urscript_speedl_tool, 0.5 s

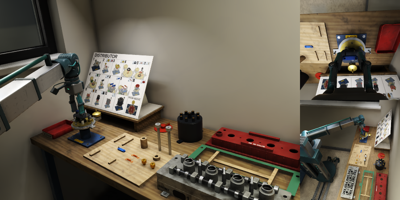R -372 420 1099, 0 100 0, -78 0 63, 43. Base. Camera 587, -3 34 94, 100 8 0

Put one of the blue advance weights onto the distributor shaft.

speedl(in_tool([0.000, 0.000, 0.016, 0.00, 0.00, 0.00]), a=5)
rq_move(165)
set_base([0.000, 0.000, 0.000])
